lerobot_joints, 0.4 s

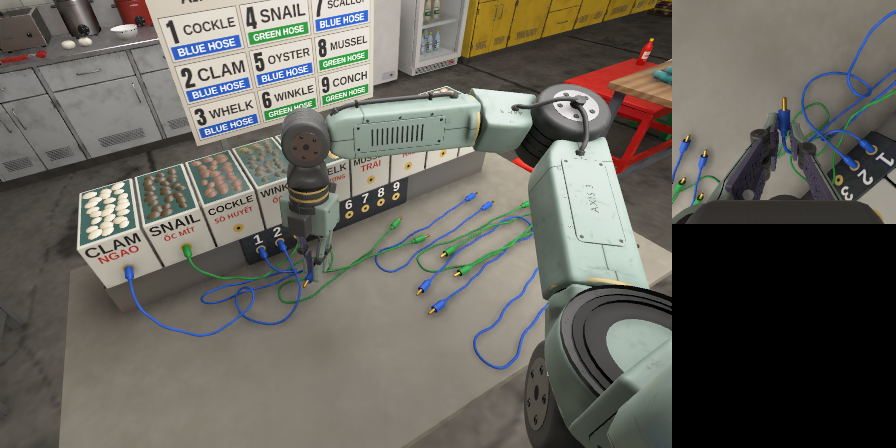R joints 46 108 -82 113 116 -87 -61, 632 123 119, -8 9 -99, 78 63 0, 13. Torso joints 616. Base. Camera 213 266 608, 68 -31 -67, -47 -88 -6
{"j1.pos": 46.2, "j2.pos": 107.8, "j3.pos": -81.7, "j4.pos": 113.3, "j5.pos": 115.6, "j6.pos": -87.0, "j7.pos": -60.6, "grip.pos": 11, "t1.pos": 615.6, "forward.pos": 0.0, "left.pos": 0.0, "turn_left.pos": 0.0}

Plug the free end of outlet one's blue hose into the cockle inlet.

{"j1.pos": 43.2, "j2.pos": 108.7, "j3.pos": -81.5, "j4.pos": 111.7, "j5.pos": 112.7, "j6.pos": -83.6, "j7.pos": -18.9, "grip.pos": 0, "t1.pos": 614.7, "forward.pos": 0.1, "left.pos": 0.0, "turn_left.pos": 0.0}
